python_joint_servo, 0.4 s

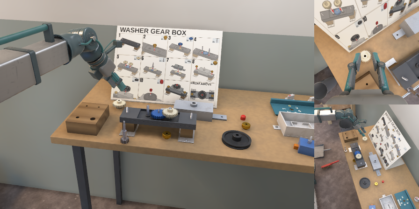R joints 13 91 118 100 -12 -59 -158, 820 -220 101, 48 -30 -82, -52 -85 1, 32. Torso joints 582. Camera -53 -495 507, 87 13 -47, 16 -99 2
arm.servo_j([0.226, 1.596, 0.118, 0.100, -0.216, -1.031, -2.766])
arm.gripper.move(0.032)
torso.move(0.582)

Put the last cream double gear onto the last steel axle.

arm.servo_j([0.219, 1.558, 0.120, 0.102, -0.214, -0.993, -2.764])
